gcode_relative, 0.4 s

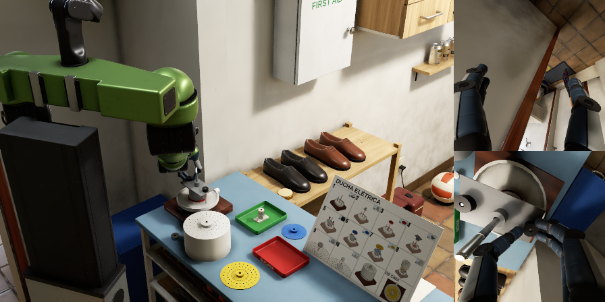R 645 1 1002, 0 0 -100, 1 100 0, 19, tips 0 -19 145, 12 17 147, -12 17 146. L 532 686 1112, 33 34 -88, -94 6 -33, 126, tips 0 75 145, 12 -74 147, -12 -74 147. Base. Camera -994 -765 2129, 82 30 -49, 34 -94 -2

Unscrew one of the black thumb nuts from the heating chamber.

T1 G91 G1 X1.2 Y0.7 Z-0.2 A0.3 B0.0 C39.9 S0.5
T1 M100 (thumb) 0.0 8.5 -3.8
T1 M100 (index) 0.0 -6.7 -2.6
T1 M100 (middle) 0.0 -6.7 -2.8
T2 G91 G1 X-0.3 Y-0.1 Z0.2
